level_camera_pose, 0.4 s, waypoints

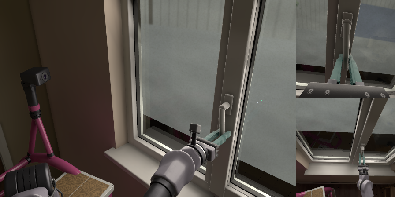R 244 430 665, 72 0 70, 69 -6 -72, 17. Camera 1755, 0 41 91, 100 1 0
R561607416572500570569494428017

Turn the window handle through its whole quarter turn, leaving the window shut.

R559608418571500571571499429000
